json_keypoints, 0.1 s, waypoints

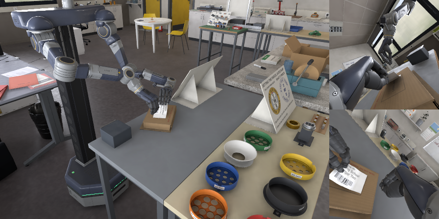R 607 36 115, 13 4 -99, 95 28 14, 0, tips 14 48 122, 21 52 126, 5 49 125, -12 51 122, -27 53 109. L 561 170 90, 33 -72 -61, -26 56 -79, 0, tips 15 -39 124, 21 -52 126, 4 -52 125, -12 -49 122, -27 -49 109. Base. Camera 1274 -770 730, -51 70 -50, 81 59 1
{"right": {"points": [591.5, 31.9, 233.5, 597.9, 33.7, 113.3, 616.9, 39.2, 116.0], "thumb": [14.0, 48.2, 121.7], "index": [20.9, 51.8, 125.9], "middle": [4.8, 49.3, 124.5], "ring": [-12.2, 51.0, 121.7], "little": [-27.2, 52.9, 109.4]}, "left": {"points": [521.6, 255.6, 163.8, 558.6, 175.1, 82.2, 563.8, 164.0, 98.0], "thumb": [15.3, -39.0, 124.1], "index": [21.3, -51.6, 125.8], "middle": [3.9, -52.2, 125.1], "ring": [-12.3, -49.0, 121.6], "little": [-27.2, -48.9, 109.2]}, "base": [0.0, 0.0, 0.000]}

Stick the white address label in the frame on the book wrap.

{"right": {"points": [591.2, 32.1, 234.3, 597.4, 33.9, 114.0, 616.7, 39.5, 116.8], "thumb": [19.0, 70.7, 109.5], "index": [19.3, 34.8, 118.3], "middle": [4.6, 42.8, 120.9], "ring": [-12.2, 51.2, 121.7], "little": [-27.1, 52.9, 109.4]}, "left": {"points": [518.2, 256.7, 157.5, 555.9, 176.5, 75.9, 561.2, 165.5, 91.7], "thumb": [15.4, -41.9, 123.3], "index": [21.0, -49.6, 124.8], "middle": [4.0, -51.1, 124.7], "ring": [-12.8, -48.9, 121.6]}, "base": [0.3, 0.0, 0.000]}
